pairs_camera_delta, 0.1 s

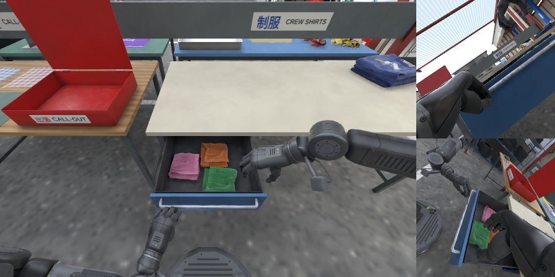R 156 122 512, -1 66 75, -97 -20 17, 53, tips 15 13 124, 21 81 125, 4 81 125, -12 82 122, -27 84 109. L -111 275 593, 22 -13 97, -18 97 17, 0, tips 15 -41 123, 21 -51 125, 4 -49 124, -12 -48 120, -27 -53 110. Base. Head 0 45. Camera 1361, 0 -67 -75

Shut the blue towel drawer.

R: position x=+0 y=+0 z=+0 grip=-1 thumb thumb_x=+0 thumb_y=+0 thumb_z=+0 index index_x=+0 index_y=+0 index_z=+0 middle middle_x=+0 middle_y=+1 middle_z=+0 ring ring_x=+0 ring_y=+0 ring_z=+0 little little_x=+0 little_y=+0 little_z=+0 | L: position x=+2 y=-20 z=+19 rotation rx=+1.5 ry=-0.9 rz=-1.8 grip=+1 thumb thumb_x=+0 thumb_y=-3 thumb_z=-1 index index_x=+0 index_y=+2 index_z=-1 middle middle_x=+0 middle_y=-1 middle_z=+0 ring ring_x=-1 ring_y=-4 ring_z=+1 little little_x=+0 little_y=+0 little_z=+0 | base forward=+0 left=+0 turn_left=+0.0
